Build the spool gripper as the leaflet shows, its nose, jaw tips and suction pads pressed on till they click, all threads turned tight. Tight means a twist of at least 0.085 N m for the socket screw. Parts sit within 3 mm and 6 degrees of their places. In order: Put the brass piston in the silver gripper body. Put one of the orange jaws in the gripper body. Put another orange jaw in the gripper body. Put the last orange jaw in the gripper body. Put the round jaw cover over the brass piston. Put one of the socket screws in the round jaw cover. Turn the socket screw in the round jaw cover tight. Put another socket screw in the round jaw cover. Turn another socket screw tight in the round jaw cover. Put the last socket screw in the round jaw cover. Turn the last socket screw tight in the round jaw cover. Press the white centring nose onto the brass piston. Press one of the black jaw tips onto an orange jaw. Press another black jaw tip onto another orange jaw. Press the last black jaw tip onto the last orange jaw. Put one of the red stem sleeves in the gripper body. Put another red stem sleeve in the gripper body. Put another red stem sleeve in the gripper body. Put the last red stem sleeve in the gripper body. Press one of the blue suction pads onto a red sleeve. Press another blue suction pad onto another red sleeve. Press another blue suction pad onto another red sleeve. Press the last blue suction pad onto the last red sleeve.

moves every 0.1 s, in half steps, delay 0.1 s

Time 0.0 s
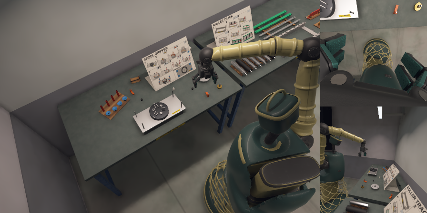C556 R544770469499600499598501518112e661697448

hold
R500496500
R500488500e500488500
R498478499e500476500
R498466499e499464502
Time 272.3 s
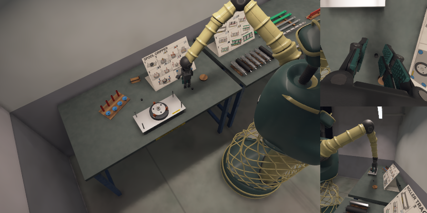C556 R522832520499600500478500598036e601689551

R559564548e512518528
R538560533
R520548517
R506526505
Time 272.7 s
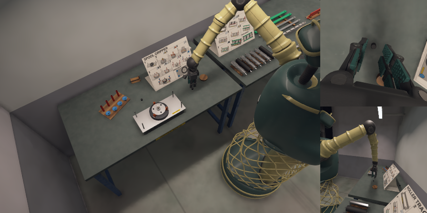C556 R531844528500600500478500598036e602692555

R501508498
hold
R500500500
R500502500
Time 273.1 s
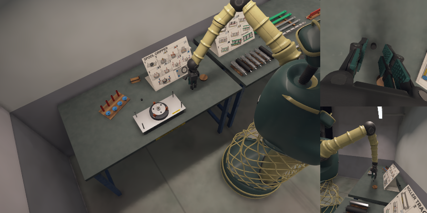C556 R532846528500600500478500598036e601693555

R500514500
R503528500
R503536500
R500538500
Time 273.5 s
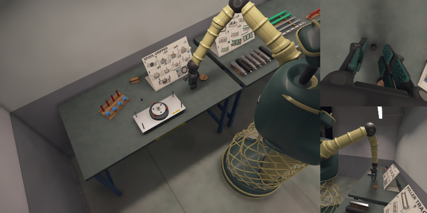C556 R532851528500600500478500598036e598696554

R500536500e483522500
R501530498e486522502
R501516498e492514501
Re497502498
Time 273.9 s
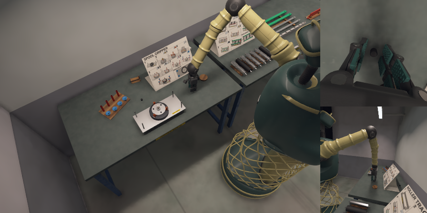C556 R532857528500600500478500598036e595700554

R500498500
R500498500500500500464
hold
hold
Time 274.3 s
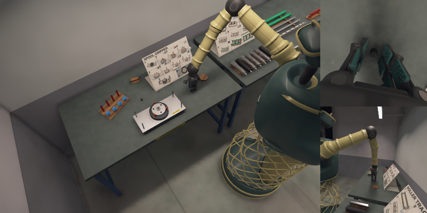C556 R532857528500600500478500598017e595700554

hold
hold
hold
R500490500
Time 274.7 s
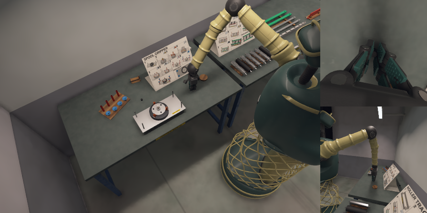C556 R532857528500600500478500598011e595700554

R497478500
R485458507
R468442514
R446434510
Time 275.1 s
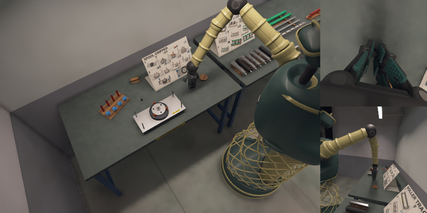C556 R529849530500600500478500598011e598697555

R430436498e502498501
R417444485e484506488
R412454475e471512479
R412460468e462516470
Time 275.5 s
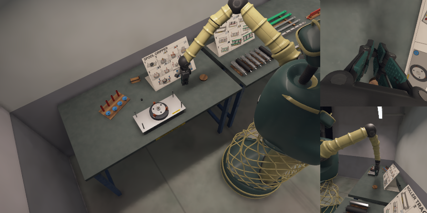C556 R514838528500600500478500598011e598697555

R410464464e459516465
R411470460e454520462
R410474457e452524458
R410476454e450528454
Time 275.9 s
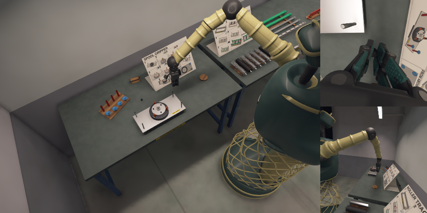C556 R492830520501600500478500598011e586702545

R412478451e449530451
R413478449e449532448
R414482448
R414484445
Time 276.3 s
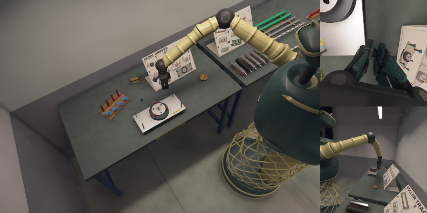C556 R473825509501600500478500598011e575710534

R416486442
R419486439
R422488434e453550432
R432490431e458550432
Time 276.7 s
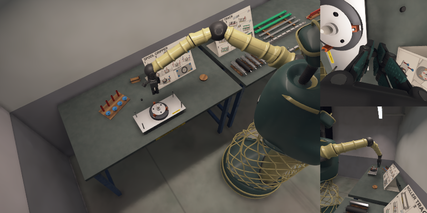C556 R455822496501600500478500598011e564720519

R443494432e465544433
R466494441
R488498455
R499496477
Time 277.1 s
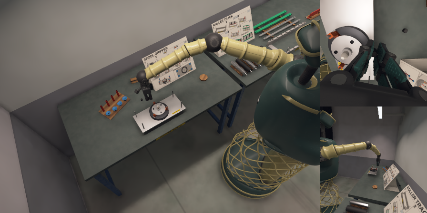C556 R447821483500600500478500598011e558726507

R501498491
hold
hold
R515502503
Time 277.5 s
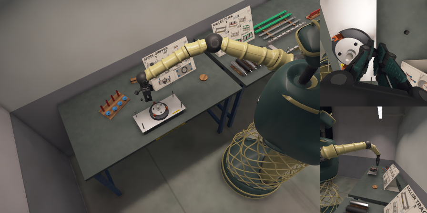C556 R447821482500600500478500598011e558726507

R530504507
R540510509
R539520508
R525528506
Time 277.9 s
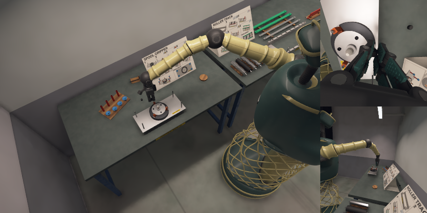C556 R454823484500600500478500598011e561720512

R512534501
R502534501
R500528500
R500524500
